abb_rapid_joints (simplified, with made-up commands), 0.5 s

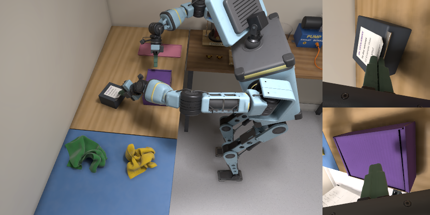R joints 124 40 -103 83 -54 62 35, 582 -142 138, 2 56 -83, -2 -83 -56, 0. L joints 123 11 -122 61 -112 23 -35, 769 46 95, 73 -31 -61, -56 24 -79, 0. Torso joints 424. Base. Camera 447 1000 1207, 6 -61 -79, -100 -6 -3
T_ROB_R: MoveAbsJ [124.3,39.7,-102.6,82.8,-54.4,62.1,35.0], v10, fine, tool0;
T_ROB_R: g_MoveTo 0.0;
T_ROB_L: MoveAbsJ [122.7,11.0,-121.9,61.5,-111.6,23.5,-35.1], v10, fine, tool0;
T_ROB_L: g_MoveTo 0.2;
Set_torso [423.6];
Set_base [0.0,0.0,0.0];

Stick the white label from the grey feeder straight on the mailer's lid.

T_ROB_R: MoveAbsJ [124.3,39.7,-102.6,82.8,-54.4,62.1,34.9], v10, fine, tool0;
T_ROB_R: g_MoveTo 0.4;
T_ROB_L: MoveAbsJ [123.2,19.4,-113.4,78.5,-142.9,32.8,-10.7], v150, fine, tool0;
T_ROB_L: g_MoveTo 0.3;
Set_base [-0.1,0.1,0.0];
